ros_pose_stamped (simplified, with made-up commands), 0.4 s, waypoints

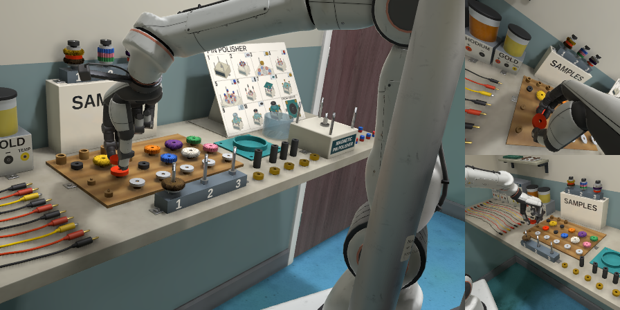R 540 283 83, 0 1 -100, 100 -6 0, 32, tips 21 39 177, 33 93 178, 9 92 178, -14 58 83, -30 58 75. Base. Camera -360 558 463, 80 -49 -36, -49 -87 10
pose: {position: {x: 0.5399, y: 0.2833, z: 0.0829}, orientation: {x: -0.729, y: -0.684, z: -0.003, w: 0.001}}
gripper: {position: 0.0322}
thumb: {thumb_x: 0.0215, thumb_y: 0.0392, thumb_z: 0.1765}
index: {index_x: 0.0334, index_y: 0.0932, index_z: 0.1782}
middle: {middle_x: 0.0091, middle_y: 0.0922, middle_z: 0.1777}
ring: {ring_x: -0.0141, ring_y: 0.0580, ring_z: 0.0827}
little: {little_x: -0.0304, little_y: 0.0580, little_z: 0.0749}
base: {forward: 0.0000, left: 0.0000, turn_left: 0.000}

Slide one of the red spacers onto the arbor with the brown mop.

pose: {position: {x: 0.4733, y: 0.2186, z: 0.1139}, orientation: {x: -0.734, y: -0.679, z: 0.004, w: -0.001}}
gripper: {position: 0.0176}
thumb: {thumb_x: 0.0225, thumb_y: 0.0542, thumb_z: 0.1726}
index: {index_x: 0.0324, index_y: 0.0856, index_z: 0.1760}
middle: {middle_x: 0.0090, middle_y: 0.0863, middle_z: 0.1755}
ring: {ring_x: -0.0143, ring_y: 0.0603, ring_z: 0.0796}
little: {little_x: -0.0301, little_y: 0.0589, little_z: 0.0728}
base: {forward: -0.0004, left: 0.0002, turn_left: 0.000}
